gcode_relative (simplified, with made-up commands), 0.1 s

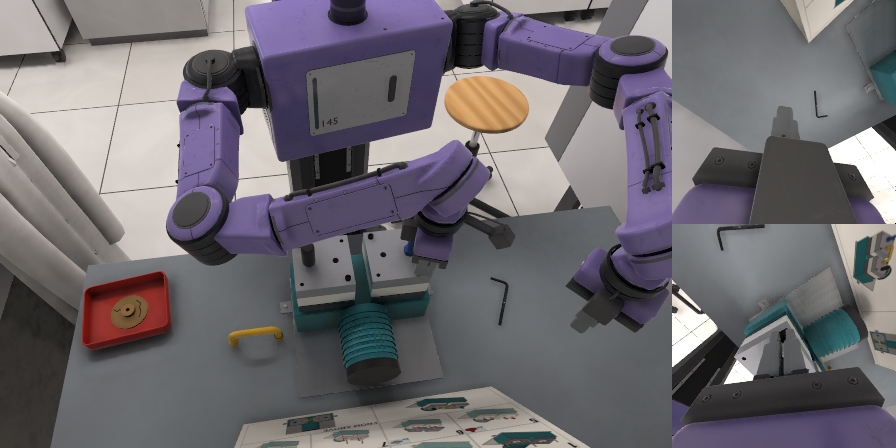R 452 0 169, 0 0 -100, 86 -51 0, 8. L 613 176 181, 0 0 -100, -88 -48 0, 0. Base. Camera 770 -243 807, -56 17 -81, 30 95 -1

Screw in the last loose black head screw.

T1 G91 G1 X0.1 Y-0.5 Z-0.3 A0.0 B0.0 C-12.5 S0.0
